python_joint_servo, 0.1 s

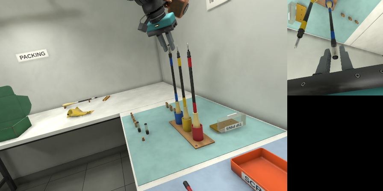R joints -32 -2 90 -1 65 2, 637 354 1090, 38 22 -90, -51 86 0, 22. Base. Camera 293 -201 1092, 31 91 -28, 91 -37 -20
arm.servo_j([-0.555, -0.029, 1.578, -0.014, 1.134, 0.027])
arm.gripper.move(0.022)
base.move(0.000, 0.000, 0.000)

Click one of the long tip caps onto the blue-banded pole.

arm.servo_j([-0.556, -0.029, 1.579, -0.014, 1.133, 0.027])
arm.gripper.move(0.032)
